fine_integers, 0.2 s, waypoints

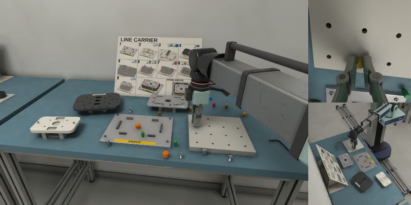R 317 -645 887, 0 0 -100, -18 98 0, 11. Base. Camera 385 -22 1279, 12 -88 -46, -99 -14 0
31671,-64456,88668,-2867,31281,-42,1052,0,0,0

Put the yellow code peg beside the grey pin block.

31670,-64450,88543,-2866,31282,-26,2469,-21,0,0
